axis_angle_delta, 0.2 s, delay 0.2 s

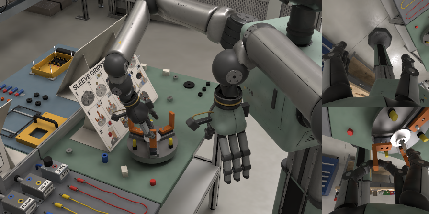R 339 -323 163, -40 8 -91, -26 -97 3, 6, tips 0 -12 144, 23 78 145, 0 11 146, -23 77 145. L 311 129 439, 0 0 -100, 0 -100 0, 126, tips 0 76 145, 23 -74 147, 0 -74 147, -23 -74 147. Base. Camera 694 789 1119, -27 -76 -59, -94 34 -1

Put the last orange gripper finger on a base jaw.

right position: -0.1 -0.1 -0.8; rotation: -1.00 0.06 -0.01 0.8; gripper: 0.0; thumb: 0.0 1.8 -0.9; index: 0.0 0.0 0.0; middle: 0.0 -2.9 -1.7; ring: 0.0 0.0 0.0
left position: 0.0 0.0 0.0
base: 0.0 0.0 0.0
